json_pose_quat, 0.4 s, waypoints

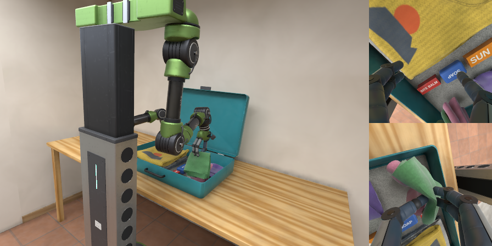R 329 -203 198, -42 0 -91, -89 21 41, 5, tips 0 -10 142, 12 12 145, -12 12 145. L 398 57 157, 0 0 -100, 73 -68 0, 99, tips 0 59 146, 12 -57 146, -12 -57 146. Base. Camera -656 -746 636, 81 54 -23, 56 -83 6
{"right": {"position": [0.329, -0.203, 0.198], "rotation": [0.165, 0.614, -0.760, -0.136], "gripper": 0.005, "thumb": [0.000, -0.010, 0.142], "index": [0.012, 0.012, 0.145], "middle": [-0.012, 0.012, 0.145]}, "left": {"position": [0.398, 0.057, 0.157], "rotation": [0.001, 0.916, 0.401, 0.001], "gripper": 0.099, "thumb": [0.000, 0.059, 0.146], "index": [0.012, -0.057, 0.146], "middle": [-0.012, -0.057, 0.146]}, "base": [0.000, 0.000, 0.000]}

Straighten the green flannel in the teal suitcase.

{"right": {"position": [0.309, -0.205, 0.204], "rotation": [0.166, 0.613, -0.760, -0.137], "gripper": 0.000, "thumb": [0.000, 0.012, 0.129], "index": [0.012, -0.008, 0.136], "middle": [-0.012, -0.008, 0.136]}, "left": {"gripper": 0.100, "index": [0.012, -0.058, 0.146], "middle": [-0.012, -0.058, 0.146]}}
